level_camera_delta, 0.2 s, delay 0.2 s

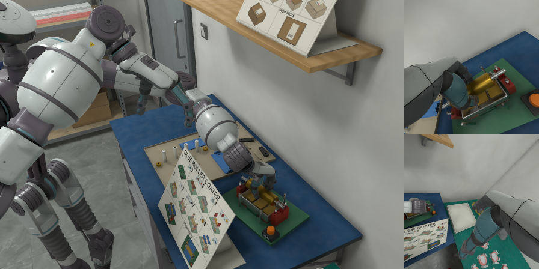R -125 474 810, 0 100 0, 93 0 -38, 119, tips 21 -14 152, 30 130 154, 6 130 155. L 177 1013 1084, -3 100 3, -80 -1 -60, 37, tips 23 -30 153, 30 -86 154, 6 -87 155. Base. Camera 1118, -3 56 83, 100 6 0

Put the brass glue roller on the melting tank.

R499499499500500500500 L501513500500500500485t502467490i500522493m500513496 B500500500
